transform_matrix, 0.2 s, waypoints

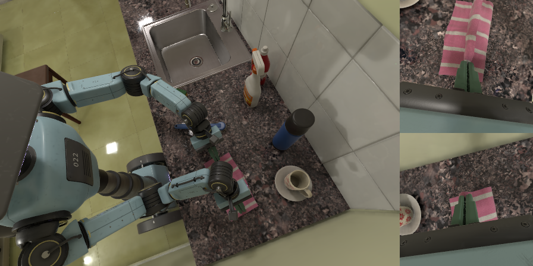R 552 -299 999, 16 -52 -84, -99 -11 -12, 2. L 531 -93 1001, 11 -62 -78, -99 -12 -5, 2. Camera 505 -265 1744, 0 37 -93, 94 -31 -12
right matrix: 0.031 -0.986 0.163 0.552 -0.847 -0.113 -0.520 -0.299 0.531 -0.122 -0.838 0.999; gripper: 0.002
left matrix: 0.059 -0.992 0.115 0.531 -0.775 -0.118 -0.621 -0.093 0.630 -0.052 -0.775 1.001; gripper: 0.002

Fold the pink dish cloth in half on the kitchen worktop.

right matrix: 0.064 -0.990 0.126 0.580 -0.853 -0.120 -0.508 -0.295 0.518 -0.075 -0.852 0.977; gripper: 0.000
left matrix: 0.055 -0.990 0.132 0.558 -0.771 -0.126 -0.624 -0.089 0.634 -0.068 -0.770 0.979; gripper: 0.000
